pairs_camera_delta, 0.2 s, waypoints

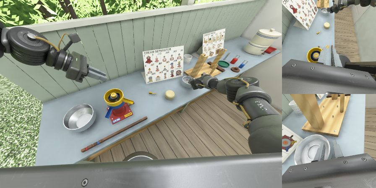R 517 -113 895, 47 -17 87, 82 45 -36, 26. L -164 -75 405, 67 24 70, 36 72 -59, 17. Base. Camera 1448, 0 -62 -78

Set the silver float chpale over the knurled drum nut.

R: position x=+1 y=+2 z=+6 rotation rx=-0.3 ry=-0.1 rz=+0.6 | L: position x=+0 y=+0 z=+0 rotation rx=-0.5 ry=+0.3 rz=-0.1 | base forward=+0 left=+0 turn_left=+0.0
